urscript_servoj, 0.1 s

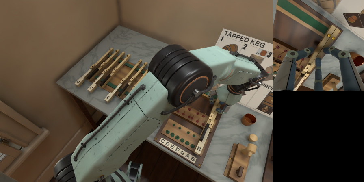R joints 52 40 77 15 56 53, 369 -458 60, 7 3 -100, -37 -93 -6, 30, tips 0 -23 147, 20 12 146, -20 11 146. Torso joints 208. Base. Camera -52 -169 743, 54 12 -84, 17 -98 -2
servoj([0.9004, 0.6980, 1.3453, 0.2610, 0.9815, 0.9192])
rq_move(201)
set_thumb([0.000, -0.023, 0.147])
set_index([0.020, 0.012, 0.146])
set_middle([-0.020, 0.011, 0.146])
set_torso([0.208])
set_base([0.000, 0.000, 0.0000])

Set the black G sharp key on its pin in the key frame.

servoj([0.8970, 0.6745, 1.3525, 0.2602, 0.9966, 0.9272])
rq_move(230)
set_thumb([0.000, -0.014, 0.144])
set_index([0.009, 0.005, 0.142])
set_middle([-0.010, 0.006, 0.142])
